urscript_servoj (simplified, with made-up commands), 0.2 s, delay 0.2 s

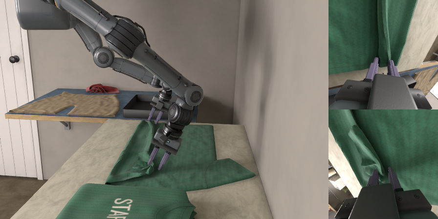R joints 56 35 -99 52 -71 9 35, 381 -341 34, -40 12 -91, 87 -28 -42, 30. L joints 23 -3 -4 51 -37 -99 -66, 435 178 33, -40 12 -91, -87 28 41, 29. Torso joints 607. Base. Camera 243 -1421 546, 15 95 -27, 99 -15 0
right: servoj([0.9698, 0.6126, -1.7243, 0.9131, -1.2351, 0.1490, 0.6037])
right: rq_move(173)
left: servoj([0.3974, -0.0445, -0.0710, 0.8846, -0.6376, -1.7329, -1.1453])
left: rq_move(175)
set_torso([0.607])
set_base([0.000, 0.000, 0.0000])

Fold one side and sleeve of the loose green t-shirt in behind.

right: servoj([0.9823, 0.6472, -1.7046, 0.9677, -1.1714, 0.0706, 0.6267])
left: servoj([0.4079, -0.0303, -0.1043, 0.9063, -0.6351, -1.6412, -1.1372])
set_base([0.000, 0.000, 0.0001])
